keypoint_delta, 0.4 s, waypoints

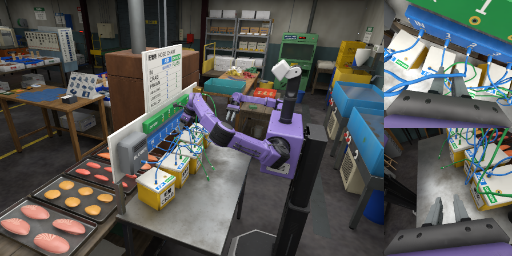R 306 701 1645, -35 64 -68, -89 -1 45, 28. L -58 591 1224, -42 90 8, 20 0 98, 21. Base. Camera 929, 1 43 90, 100 -3 0

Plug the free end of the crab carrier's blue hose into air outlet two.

R500500499500500500500500500 L511480494500500509496500495 B500500500
